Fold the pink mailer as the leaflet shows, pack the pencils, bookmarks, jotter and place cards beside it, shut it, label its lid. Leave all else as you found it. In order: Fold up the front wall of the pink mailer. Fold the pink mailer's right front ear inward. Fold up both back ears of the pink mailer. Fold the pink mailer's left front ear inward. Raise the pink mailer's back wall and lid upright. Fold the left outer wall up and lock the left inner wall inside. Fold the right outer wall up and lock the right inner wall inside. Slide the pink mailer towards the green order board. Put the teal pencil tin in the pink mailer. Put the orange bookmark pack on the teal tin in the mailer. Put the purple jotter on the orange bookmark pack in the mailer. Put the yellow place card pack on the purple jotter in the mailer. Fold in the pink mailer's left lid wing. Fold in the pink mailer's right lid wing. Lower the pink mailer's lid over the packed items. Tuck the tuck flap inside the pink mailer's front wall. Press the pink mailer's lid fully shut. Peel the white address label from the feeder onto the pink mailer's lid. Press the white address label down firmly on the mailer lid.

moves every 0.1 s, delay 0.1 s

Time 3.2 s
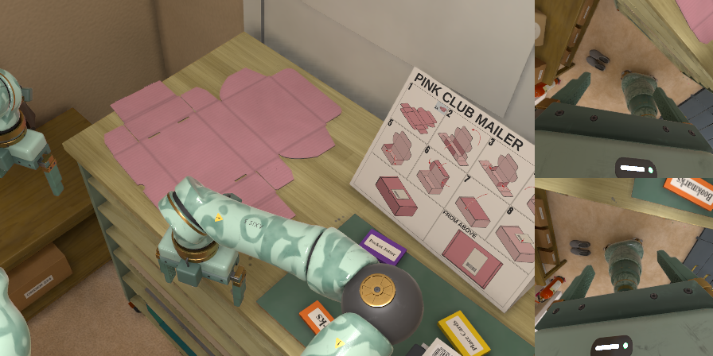C551 R475729379500600500594500465110e532663337 L392727433500600500593500464110e332687395

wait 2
B502501500
B505503499
L500500500 B507504499
R500500501 B509505499
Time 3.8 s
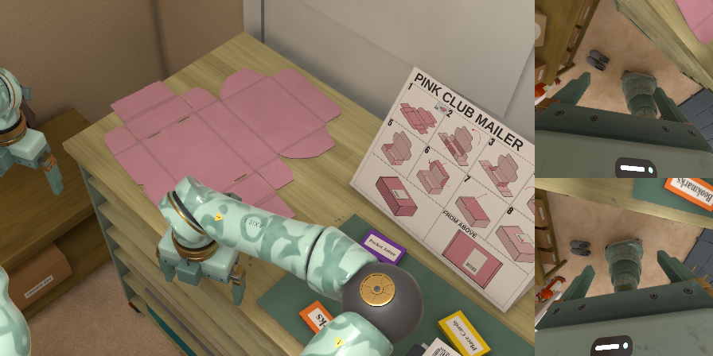C551 R475729380500600500594500465110e532663339 L392727435500600500593500464110e332687397

B512507499
B514508498
B515508498
B517510498
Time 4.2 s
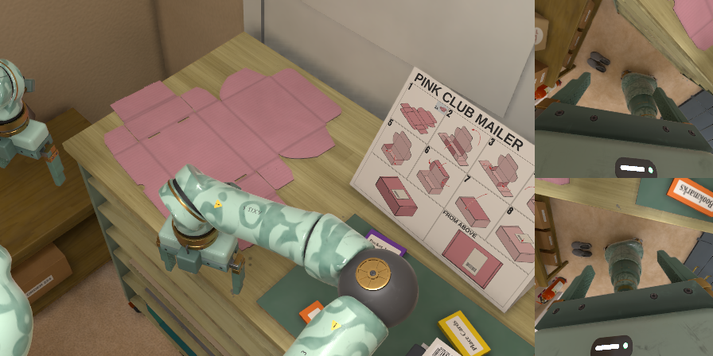C551 R474729386500600500594500465110e531663345 L392727441500600500593500463110e331687404

B519511498
B521512498
B522512498
B523513497
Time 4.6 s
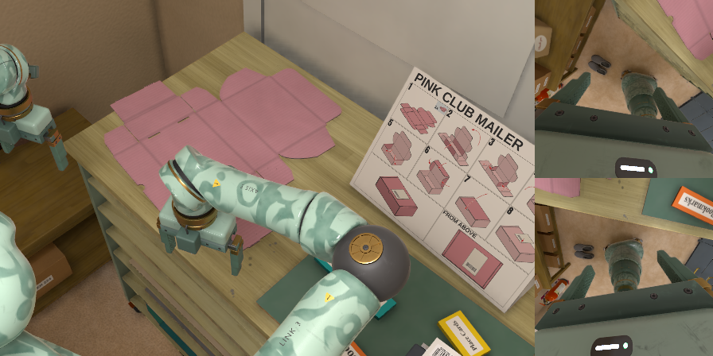C551 R473729396500600500593500464110e530663355 L392727451500600500593500463110e330687415

B524514497
B526514497
B526514497
B526515497
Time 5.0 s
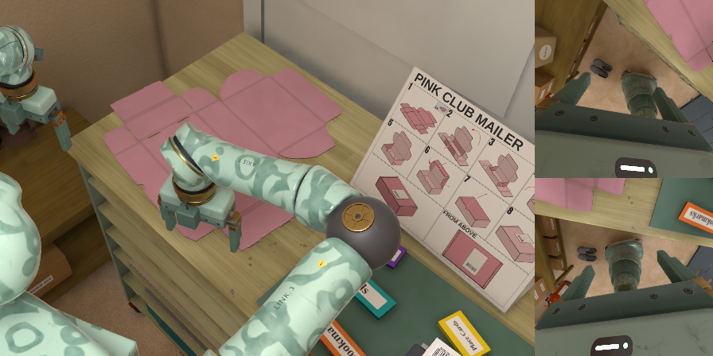C551 R472729408500600500593500463110e529663366 L391727464500600500592500462110e330687429

B527516497
B528515496
B527515496
B526515497
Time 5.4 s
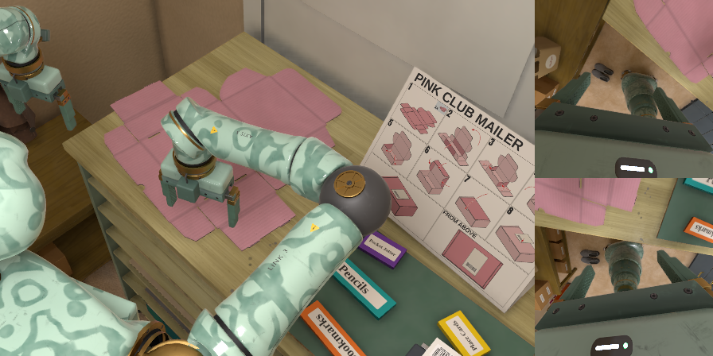C551 R471729421500600500593500462110e528663379 L391727478500600500592500461110e329687443

B526515497
L499499499 B526514497
B525514497
B523513498
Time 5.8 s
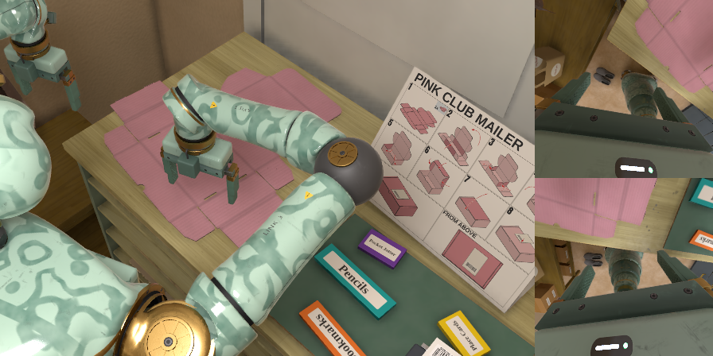C551 R471729433500600500592500461110e527663391 L391727491500600500592500460110e329687457

B522513498
B521512497
B520511497
B518510498
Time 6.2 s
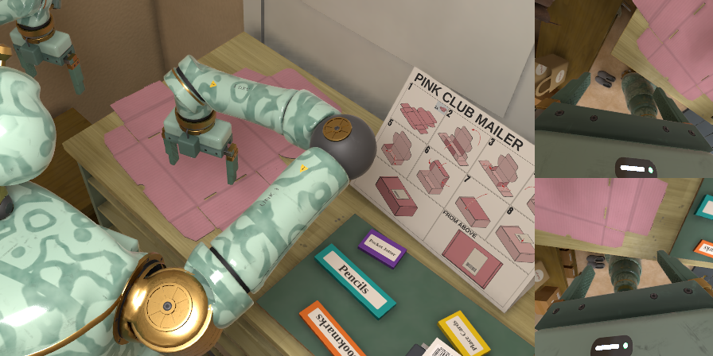C551 R470729444500600500592500461110e526663401 L391727502500600500591500459110e328687469

B516509498
B514508498
B511507499
B509505499
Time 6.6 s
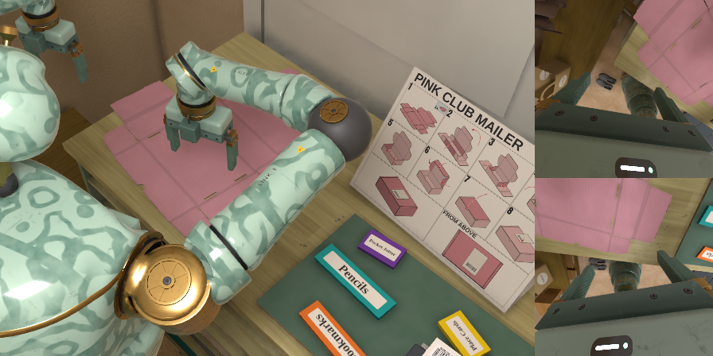C551 R470729451500600500592500460110e525663407 L391727510500600500591500459110e328687476

B508504499
B506503500
hold
hold
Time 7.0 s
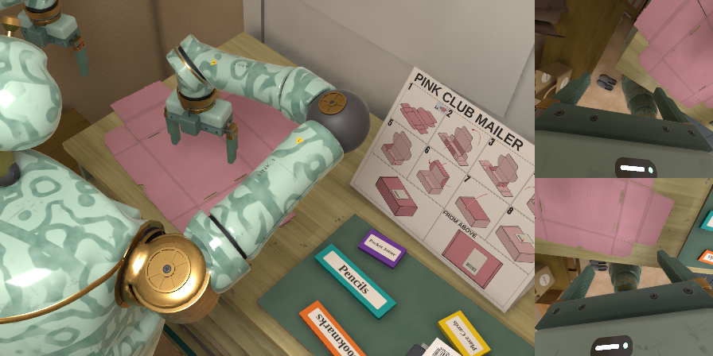C551 R470729455500600500592500460110e525663410 L391727514500600500591500459110e328687479

hold
hold
hold
hold
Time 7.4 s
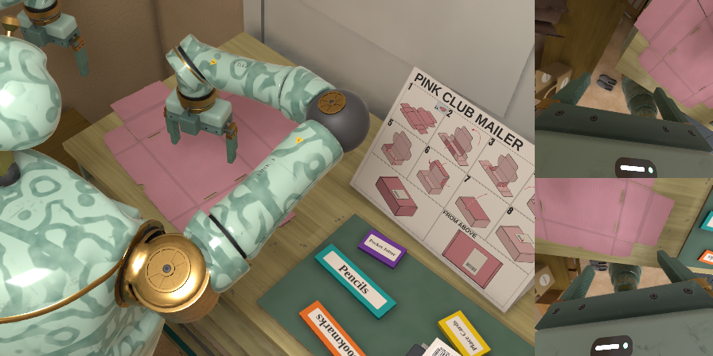C551 R470729454500600500592500460110e525663410 L391727514500600500591500459110e328687479

hold
hold
hold
R498500499500501501500
R493501499499503504500
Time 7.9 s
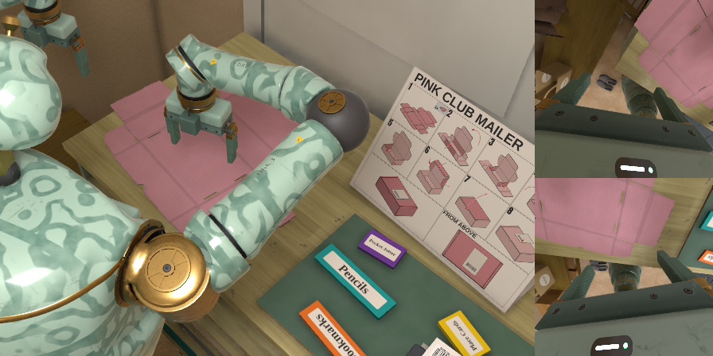C551 R470729455500600500592500460110e525663410 L391727514500600500591500459110e328687479

R488502498498505507500e500503501
R483502497497507509500e501505501
R477501496496510512500e501509502
R472500495494513516500e503511501
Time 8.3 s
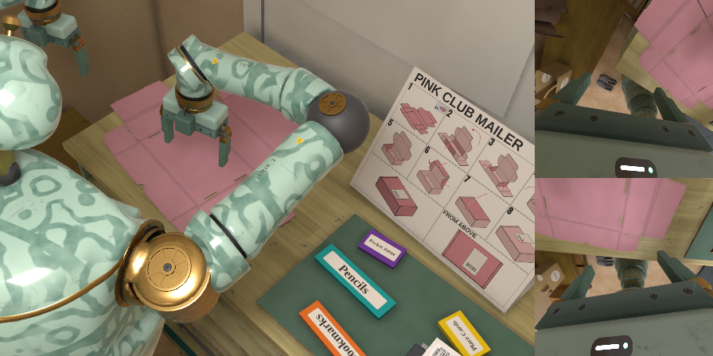C551 R463730454488599497587509451110e525666411 L391727514500600500591500459110e328686479

R467498496493515519500e504513500
R463495497491518521500e502515502
R460490498487522523500e502517502
R458485500484525526500e503520501
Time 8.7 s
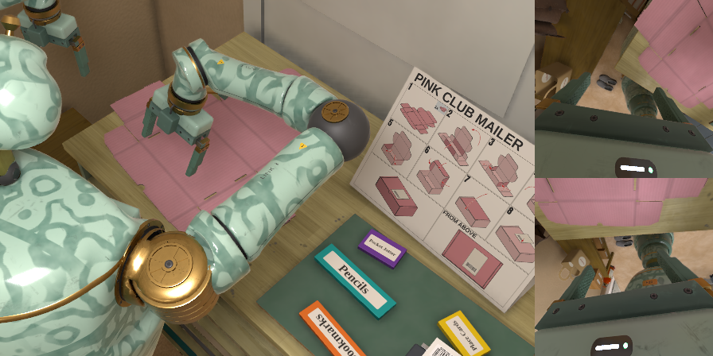C551 R448729452458591491566524429110e526672412 L391727514500600500591500459110e328687479

R458478504481528528500e503520500
R460472510477530530500e504524499
R465466516472532531500e503525499
R471462523467534533500e503527498
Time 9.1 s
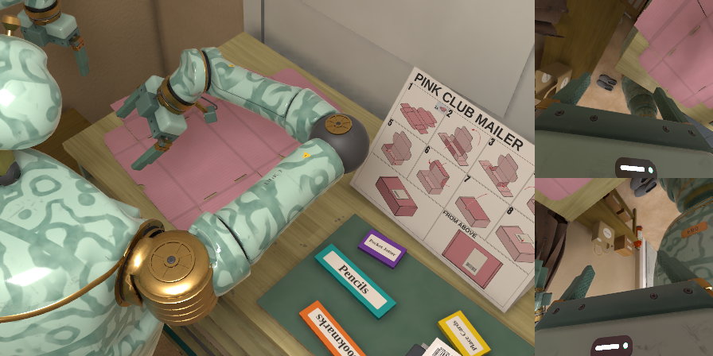C551 R430719455422562493520514403110e527681412 L391727514500600500591500459110e328687479

R480460532462535534500e503528496
R492461540457535536500e502529495
R505466548454535538500e502530494
R518475554450534539500
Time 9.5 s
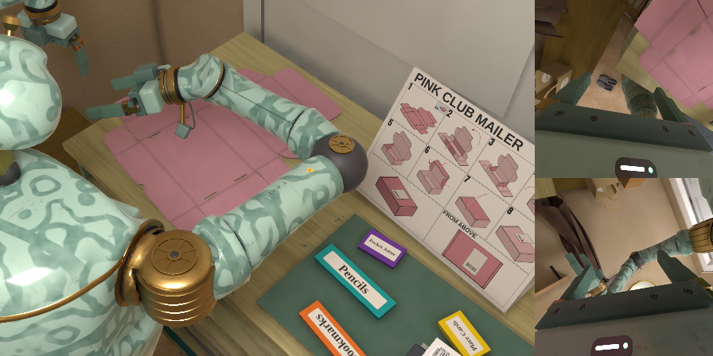C551 R424702471403517517477453415110e528692410 L391727514500600500591500459110e328687479

R530487558446533540500
R537500557444531541500
R538513553444528541500
R532523548444525540500
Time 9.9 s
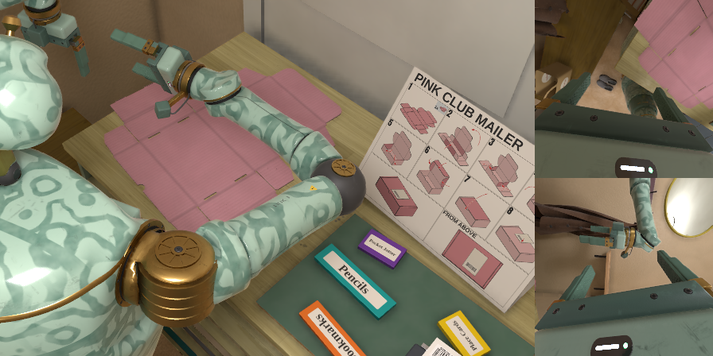C551 R437698495419494559499401489110e527702408 L391727514500600500591500459110e328687479

R523530541445522538500
R516534533446521536500
R515539526448523533500
R518543520450526530500e489488514
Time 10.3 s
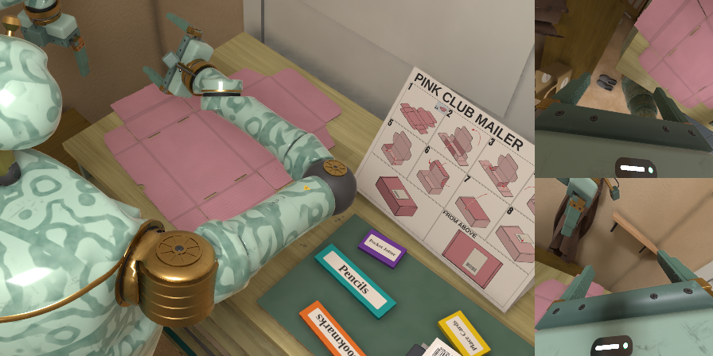C551 R446712512442514580558438553110e523701413 L391727514500600500591500459110e328687479

R520546512452529527500e489486513
R521547504455531524500e489488512
R521545495458532521500e489489512
R519540488461532517500
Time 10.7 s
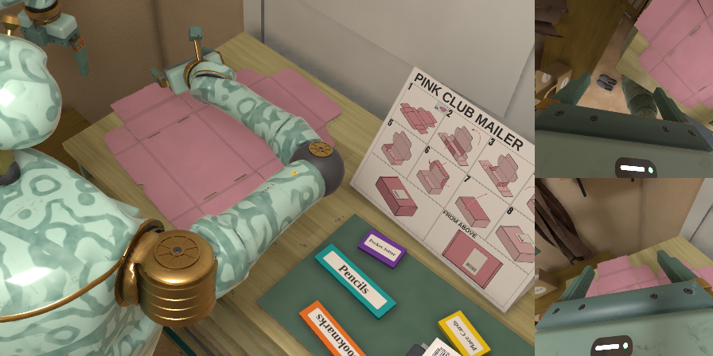C551 R455733516465553577592507538110e518696418 L391727514500600500591500459110e328687479

R517535482464532514500
R517530477466531510500
R517524475470529506500
R517519475474528503500
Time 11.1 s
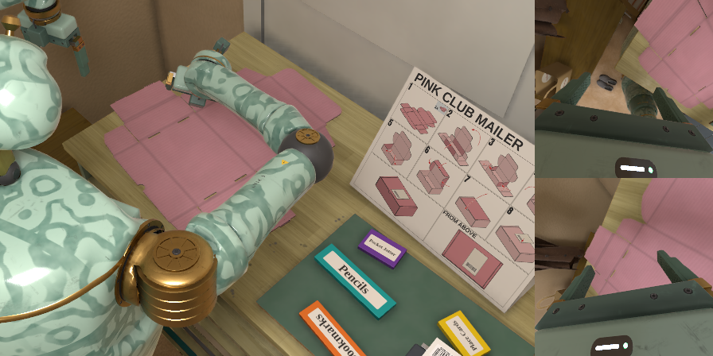C551 R463748508483584552593531480110e514693422 L391727514500600500591500459110e328687479

R516514476477525501500e491494507
R515509478480521499500e492497505
R514505480484518497500e492497506
R513503482487516496500e494497504
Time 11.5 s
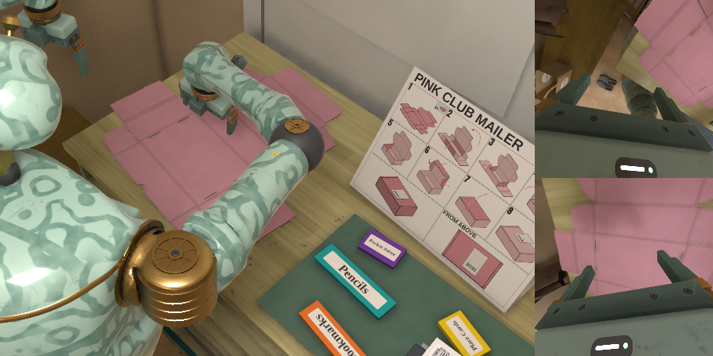C551 R470754498497597526578519440110e511691425 L391727514500600500591500459110e328687479

R510502484489513497500e494498505
R508500488491511497500e494498504
R506499490493508497500e495498503
R504499492495506498500e497499502
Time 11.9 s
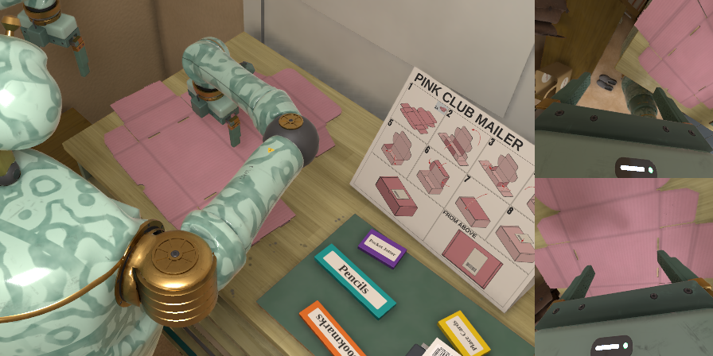C551 R474754492505599510565504424110e509690426 L391727514500600500591500459110e328686479

R503499495497504499500
hold
R500499499499500500500
hold
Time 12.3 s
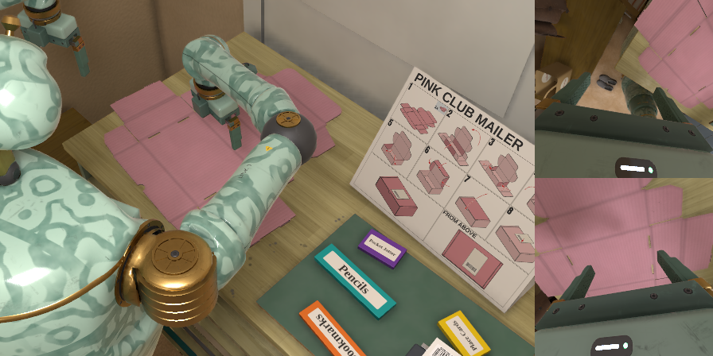C551 R475754490507600506562500421110e509690426 L391727514500600500591500459110e328687479

hold
R500500500
R500500500500500500460 L502502496500504500460
R500500499500500500460 L506507491501512500460
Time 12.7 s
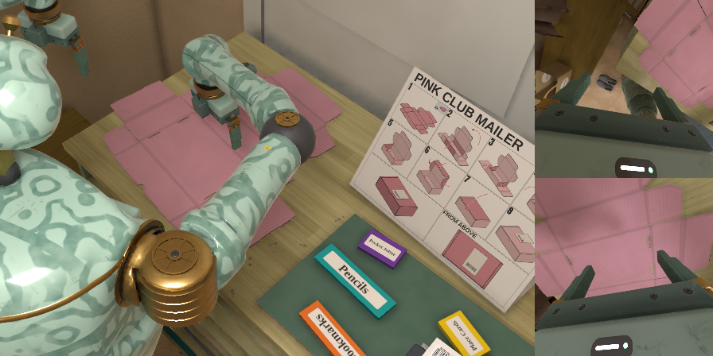C551 R475754490507600505562500421107e508690426 L391728513500600500590500456095e328687479

R500499499500500500460 L511512485501522500460
R500499500500500500483 L516517479501531500460
L519521475501536501460
R500500499 L520522473502537501470
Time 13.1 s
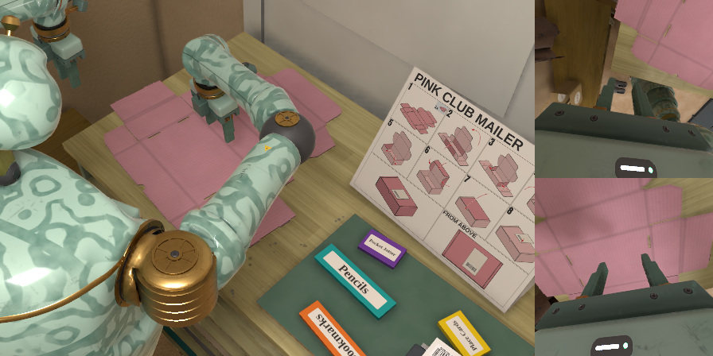C551 R475754490507600505562500421059e508690426 L397735505500600502563501422015e330693479

L520522473502538500500
L520522473501538500500e511526499
L519522473501538500500e513527498
L520522473501538500500e513526497
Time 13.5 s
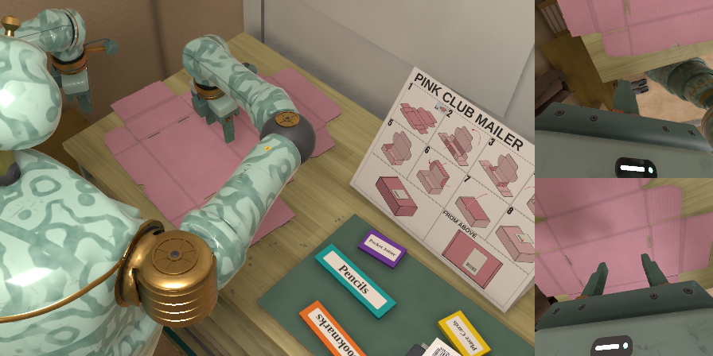C551 R475754490507600505562500421059e508690426 L406745493501600504510504401000e335704479

L520522473502539500500e515526496
L520522473502538500500e516526495
L520522473501537501500e517527494
L519522474501537501500
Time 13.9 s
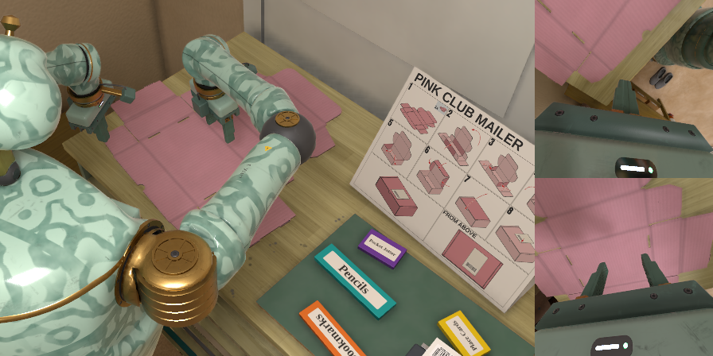C551 R475754490507600505562500421059e508690426 L415755481503600505453506412000e342715477

L517519477501533500500
L513514482501525500500
L508509488501516500500
L503504495500507500500
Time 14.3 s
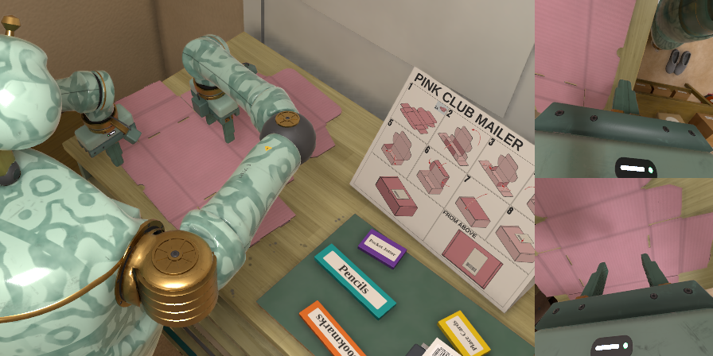C551 R475754490507600505562500421059e508690426 L421762473505600505423507437000e347723474

hold
hold
hold
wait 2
R500513500
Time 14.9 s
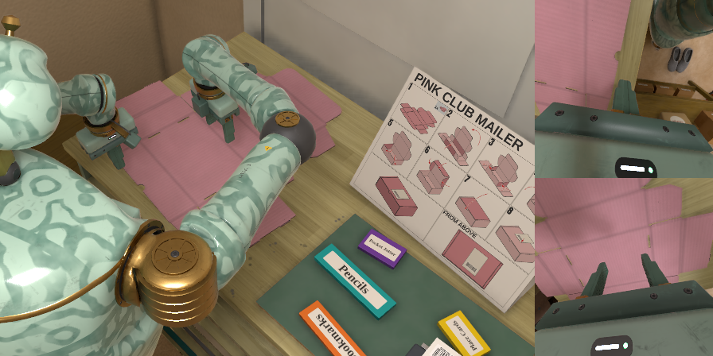C551 R475754490507600505562500421059e508690426 L421762473505600504422507438000e347723474

R500528500 L500501499
R500538499501500499500 L501511500499500502500
R501541499 L502522500497500504500
R501535499 L502529500496500505500e509516491
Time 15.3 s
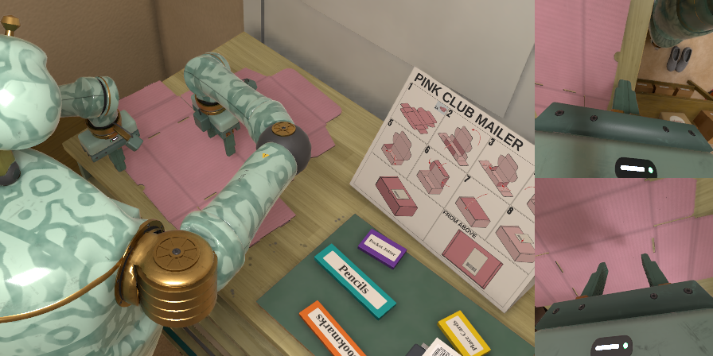C551 R475770490507600505562500421059e506699426 L422767473502600502422503438000e349725473

R500527499 L502530500496500505500e510517490
R500522499 L501526499497500504500e508513491
R500517500 L501518500498500502500e505509493
R500509500 L502512502
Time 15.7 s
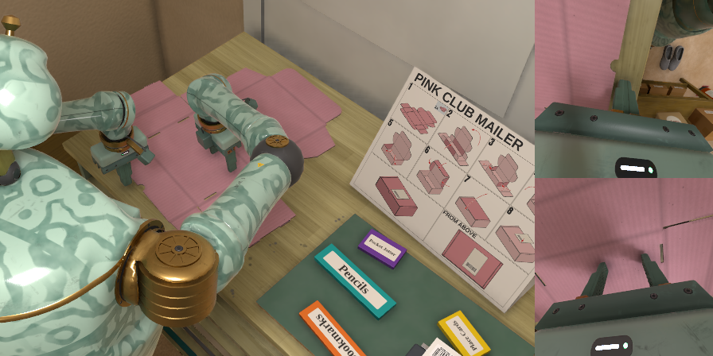C551 R476779490507600506562500421059e504705426 L422778473496600497422495438000e352731469

L504509503
L507507506
L510507508
L510507509
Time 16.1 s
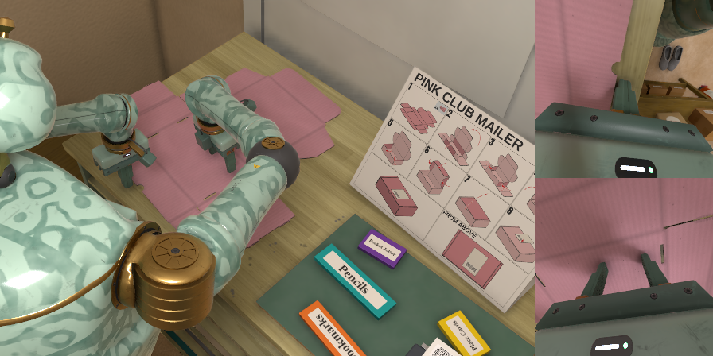C551 R475779490508599506562500421059e503705426 L423779473495600496421494439000e354732469

hold
hold
hold
R501512501 L506504505
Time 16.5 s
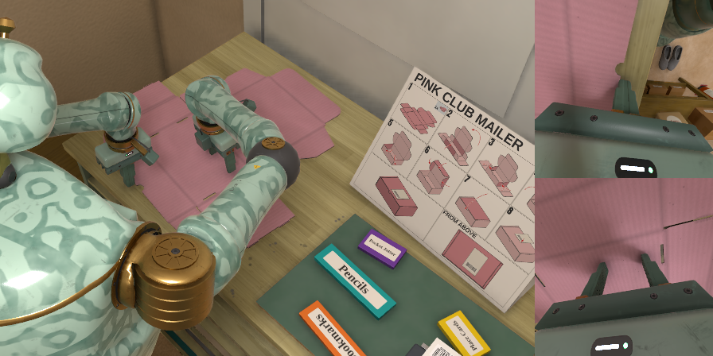C551 R475779490508600506562500421059e503705426 L424779474495600496421493439000e355731469

R502516501 L505500504
R502517501 L505498503
L504496503502500498500
L504494502
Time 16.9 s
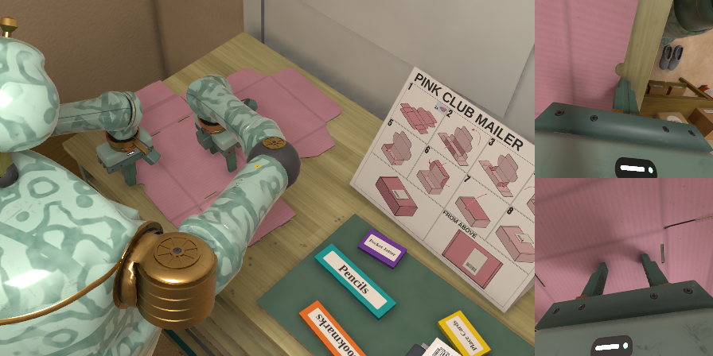C551 R476779490508600506562500421059e503705426 L424778474495600497421495438000e355731469

L504493502501500498500
L504492503501500498500
R500517499 L504491503501500497500
L504490503502500497500
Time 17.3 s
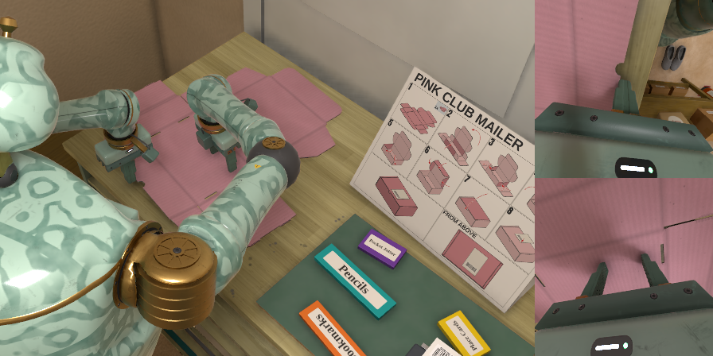C551 R476779490508600506562500421059e503705426 L425775474498600499421497438000e354730470

L505488504502500497500
L507487505502500497500
L507486506502500497500
L506488506502500497500
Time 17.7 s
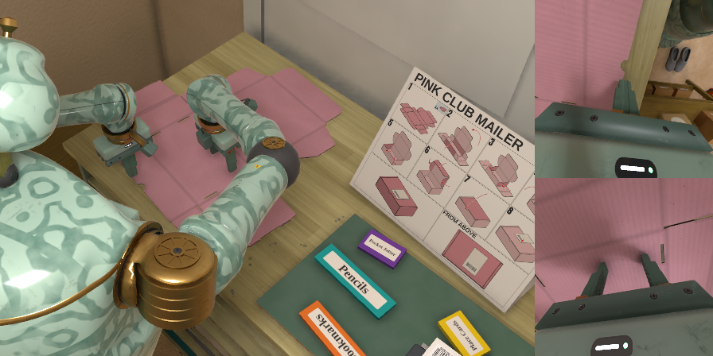C551 R476779490508600506562500421059e503705426 L427770475501600502421502438000e354728472

L505490506502500497500
L495498498503500496500e488506495
L485508489503500495500e476513487
L484517489503500496500e476516484
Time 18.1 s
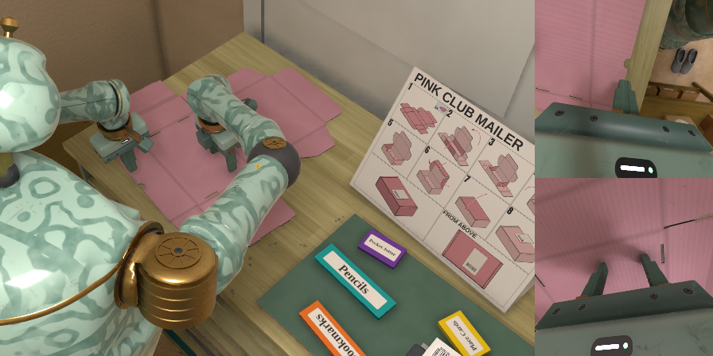C551 R476779490508600506562500421059e503705426 L424769474508599506422510439000e349730469

L491521495503500497500e483516484
L497520499502500498500e490514486
L501516502501500498500
L504510505
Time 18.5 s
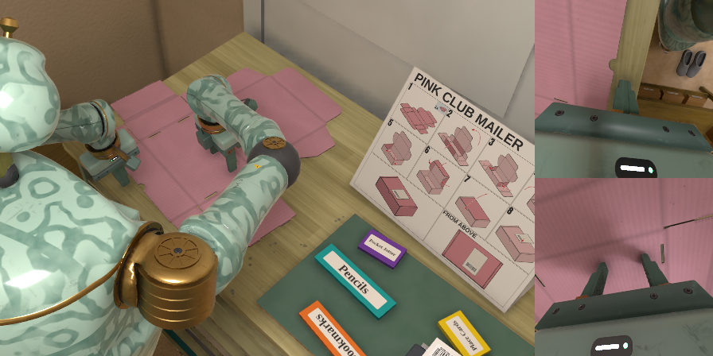C551 R476779490508600506562500421059e503705426 L422777472512599510422515439000e344736463

L507504507
L507500507502500498500
L507497506504500495500
L506492506504500495500
